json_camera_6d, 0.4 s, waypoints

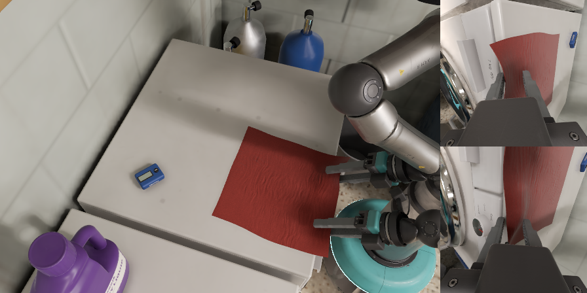R 282 69 929, -69 15 70, -64 -59 -50, 32. L 233 183 853, -70 14 70, -63 -58 -52, 31. Camera 1684, -1 -54 -84
{"right": {"position": [0.282, 0.069, 0.929], "rotation": [-0.336, 0.796, -0.503, -0.637, -0.586, -0.501], "gripper": 0.032}, "left": {"position": [0.233, 0.183, 0.853], "rotation": [-0.329, 0.804, -0.495, -0.633, -0.577, -0.516], "gripper": 0.031}}

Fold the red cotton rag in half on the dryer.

{"right": {"position": [0.291, 0.077, 0.936], "rotation": [-0.336, 0.797, -0.503, -0.639, -0.585, -0.500], "gripper": 0.001}, "left": {"position": [0.242, 0.190, 0.860], "rotation": [-0.327, 0.806, -0.493, -0.638, -0.573, -0.514], "gripper": 0.000}}
